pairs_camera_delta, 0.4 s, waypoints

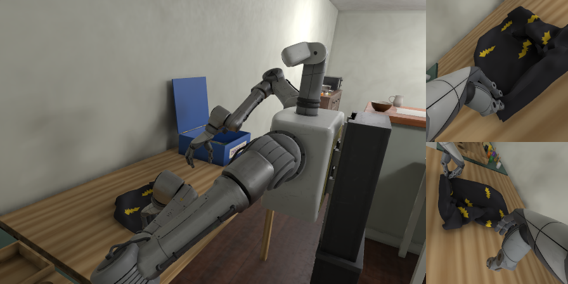R -54 96 1301, 7 94 35, -96 15 -22, 65, tips 12 10 134, 25 91 136, 6 92 135, -11 92 132. L -186 322 988, 11 97 20, 77 4 -64, 0, tips 16 -39 135, 26 -52 135, 5 -54 136, -11 -51 132. Base. Camera 1426, 7 -95 -31

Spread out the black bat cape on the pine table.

R: position x=+11 y=+46 z=-40 rotation rx=-0.6 ry=-12.9 rz=-1.0 grip=+1 thumb thumb_x=+0 thumb_y=+0 thumb_z=+0 index index_x=+0 index_y=+0 index_z=+0 middle middle_x=+0 middle_y=+0 middle_z=+0 ring ring_x=+0 ring_y=+0 ring_z=+0 | L: position x=+0 y=+0 z=+0 thumb thumb_x=+7 thumb_y=-46 thumb_z=-24 index index_x=-8 index_y=+24 index_z=-13 middle middle_x=+0 middle_y=+16 middle_z=-9
